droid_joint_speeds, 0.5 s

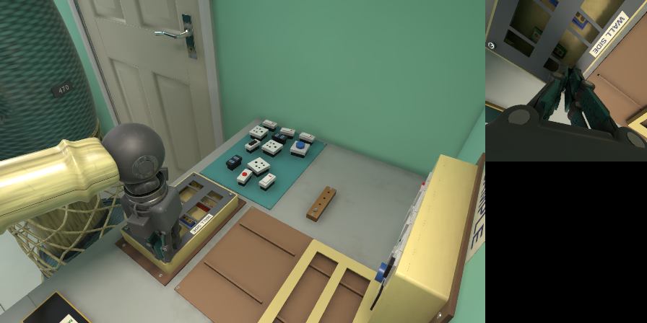R joints 95 57 79 118 -90 -82 -33, 647 -238 839, 0 2 -100, 100 7 0, 7. Torso joints 559. Camera 924 -485 1321, -31 70 -64, 93 37 -4

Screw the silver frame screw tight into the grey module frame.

[-0.01, -0.01, 0.01, -0.05, -0.04, -0.01, 1.92, 1.00, -0.002]
